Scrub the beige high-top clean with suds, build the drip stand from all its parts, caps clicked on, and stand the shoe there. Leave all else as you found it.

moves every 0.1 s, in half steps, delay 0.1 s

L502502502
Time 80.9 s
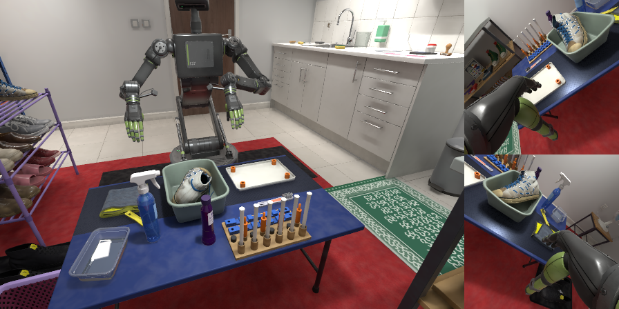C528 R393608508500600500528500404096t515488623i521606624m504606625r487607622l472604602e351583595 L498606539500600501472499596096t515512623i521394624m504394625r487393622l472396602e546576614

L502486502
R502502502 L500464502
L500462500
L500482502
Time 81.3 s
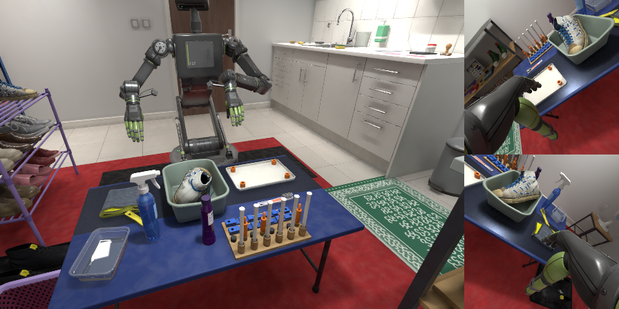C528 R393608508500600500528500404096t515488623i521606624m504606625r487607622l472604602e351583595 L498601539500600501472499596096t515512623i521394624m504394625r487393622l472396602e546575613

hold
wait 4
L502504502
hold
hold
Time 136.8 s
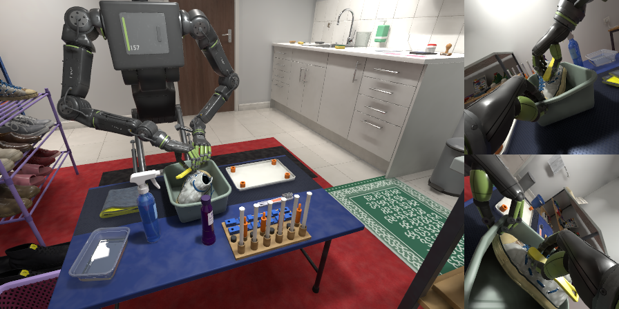C528 R458623457529593477595475517014t524534623i524566626m506562625r489557620l473559609e349566473 L458633484493582443463551578000t515460624i520446625m504443626r488440621l472427609e496560572

R503492484
R502478428
R504478410
R501494446
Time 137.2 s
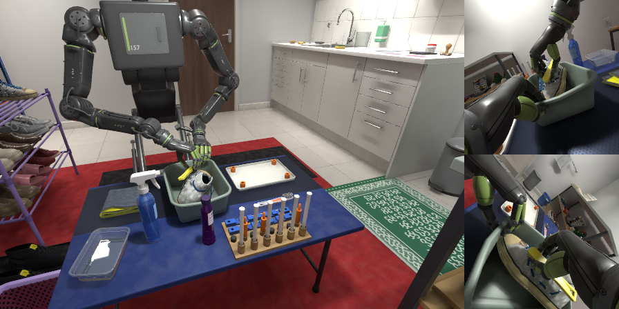C528 R459621453523595480596481518014t525535623i524566626m506562625r489556620l473559609e352563465 L458633484493582443463551578000t515459624i520445625m504443626r488440621l472427609e496560572

R501520522
R500534578
R497536602
R497516560
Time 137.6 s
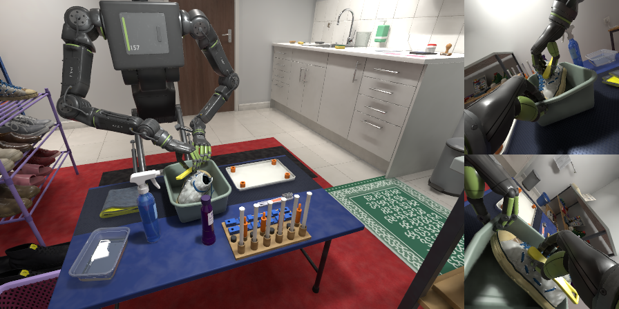C528 R458624458523595479596481518014t525534623i524566626m506561624r489556620l473559609e351567473 L458633484493582443463551578000t515459624i520445625m504443626r488440621l472427609e496560572

R499488484
R504476428
R506480410
R504494450
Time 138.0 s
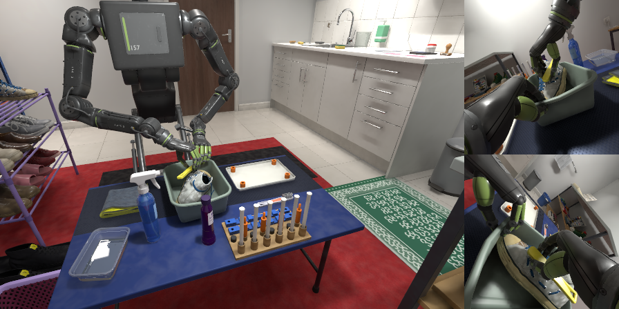C528 R458622455523595479596481518014t525534623i524566626m506561625r489556620l473559609e352565469 L458633484493582443463550578000t515459624i520445625m504443626r488440621l472427609e496560572

R501518520t497540477i496470487m499493497
R500534578
R497536602
R497516560t498539478i498471488m500492497 Li501514494m501509495l498503500
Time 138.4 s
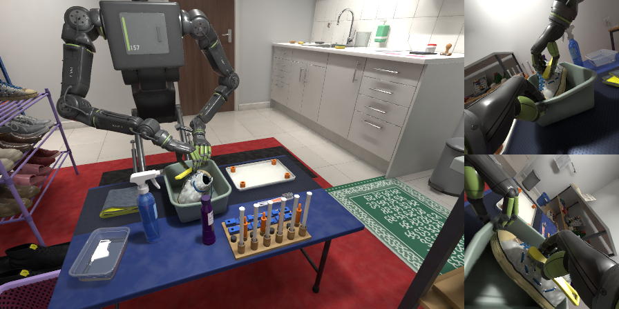C528 R458624458523595480596481518014t525535623i521566626m505561624r489555620l473559609e352567473 L458633484493582443463551578000t515459624i520445625m504443626r488440621l472427609e496560572

R499490484
R502478426 Li500513495
R503478408i496470487 Lt503481492i498510496
R503492448
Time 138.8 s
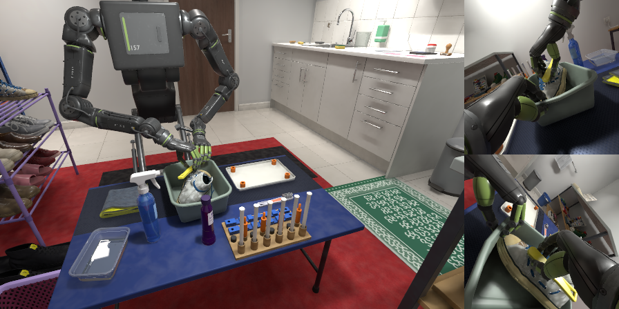C528 R458622452523595480596481518014t525535623i524566626m505561625r489557620l473559609e352563465 L458633484493582443463551578000t516460624i523446625m504443625r488440621l473427609e496560572

R501518522
R500534578t497538478i501472489 Li498511495
R497536602
R497516560
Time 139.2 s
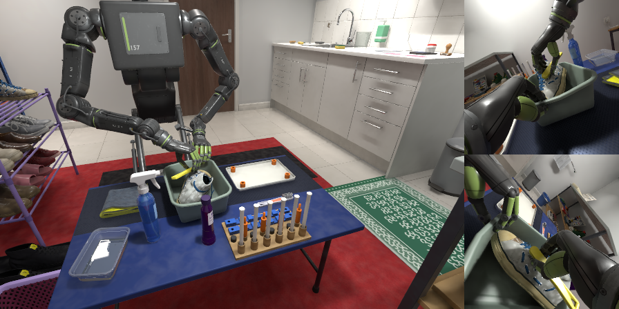C528 R458624458523595480596481518013t525536623i518567626m504561624r489554619l473559609e351567473 L458633484493582443463551578000t516460624i521445625m504443625r488440621l473427609e496560572

R499490484 Li499513495l498503500
R504476424
R505478408t496537479i501470488m501491496r500498500
R504494450
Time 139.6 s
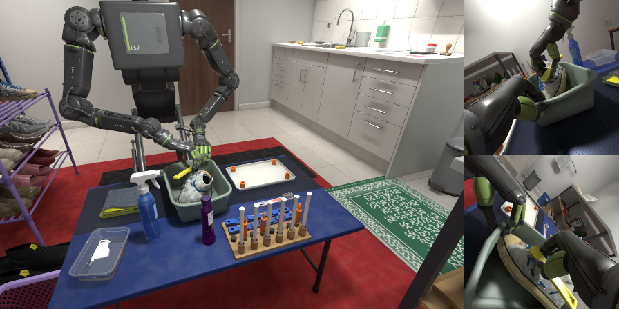C528 R458622455523595479596481518013t525536623i519567626m504561625r489555619l473559609e352565468 L458633484493582443463550578000t515460624i521446625m504443625r488440621l473427609e496560572

R501518520
R498534576t495537479i502471488r500501500
R497536600
R497516558
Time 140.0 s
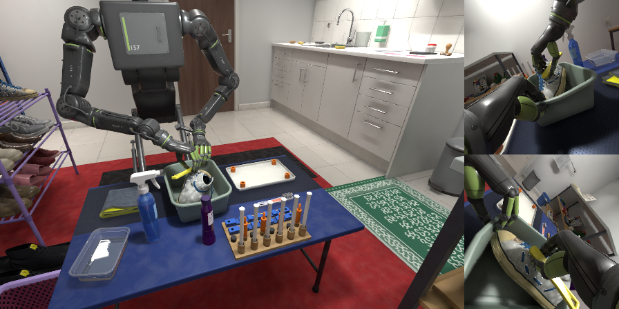C528 R458623455523595480596481518012t525537623i517567626m505561624r489554620l473559609e352565469 L458633484493582443463551578000t515460624i521446625m504443625r488440621l472427609e496560572

R499490484i503472489r500498499
R502478426
R505478408
R503494448
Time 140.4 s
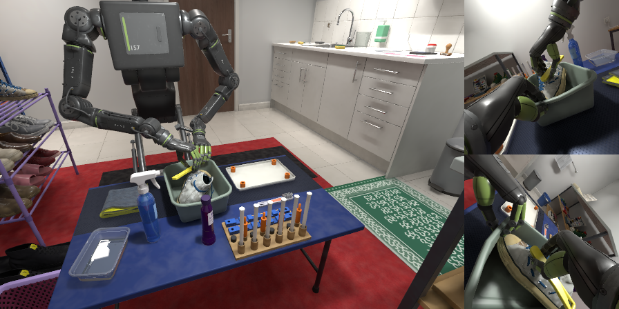C528 R458622455523595479596481518012t525537622i516567625m505561625r488554619l473559609e352565468 L458633484493582443463550578000t515460624i521446625m504443625r488440621l472428609e496560572

R501520520
R499532556t494535480
R500524542
hold
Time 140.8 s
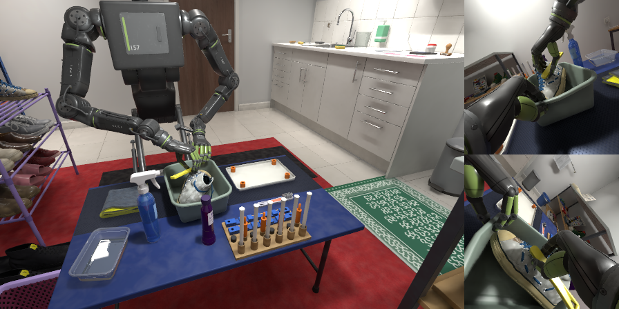C528 R459623454523595479596480518011t525537622i515567625m504561624r488554619l473559609e352564467 L458633484493582443463551578000t515460624i521446625m504443625r488440621l472427609e496560572

Rt493535480
R500508504500500502500
R500508504
hold
